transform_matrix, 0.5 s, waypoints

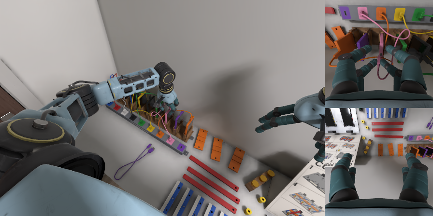R 453 -110 427, 0 0 -100, 0 100 0, 112, tips 19 -66 131, 19 66 131, -19 66 131, -19 -66 131. L 527 295 183, 10 -5 -99, -1 100 -6, 30, tips 19 23 131, 19 -23 131, -19 -9 131, -19 9 131. Base. Camera 117 44 773, 52 36 -78, 57 -82 0
right matrix: -1.000 0.000 -0.001 0.453 0.000 1.000 -0.002 -0.110 0.001 -0.002 -1.000 0.427; gripper: 0.112; thumb: 0.019 -0.066 0.131; index: 0.019 0.066 0.131; middle: -0.019 0.066 0.131; ring: -0.019 -0.066 0.131
left matrix: -0.995 -0.014 0.101 0.527 -0.019 0.998 -0.054 0.295 -0.100 -0.056 -0.993 0.183; gripper: 0.030; thumb: 0.019 0.023 0.131; index: 0.019 -0.023 0.131; middle: -0.019 -0.009 0.131; ring: -0.019 0.009 0.131
base: 0.000 0.000 0.000

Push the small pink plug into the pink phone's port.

right matrix: -1.000 0.000 -0.001 0.453 0.000 1.000 -0.001 -0.109 0.001 -0.001 -1.000 0.427
left matrix: -0.997 -0.014 0.082 0.525 -0.017 0.999 -0.039 0.300 -0.081 -0.040 -0.996 0.179; gripper: 0.029; middle: -0.019 0.002 0.126; ring: -0.019 -0.002 0.126
